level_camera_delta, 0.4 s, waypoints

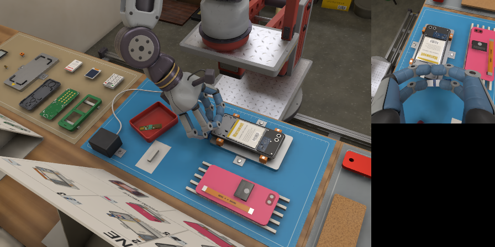R 7 547 459, 56 82 -13, -24 0 -97, 0, tips 18 -10 125, 18 4 123, -18 19 130, -18 -19 131. Camera 1404, -9 76 65, 99 12 0

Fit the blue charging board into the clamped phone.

R534506517500534500501t500501500i500499499m500482490r500518490
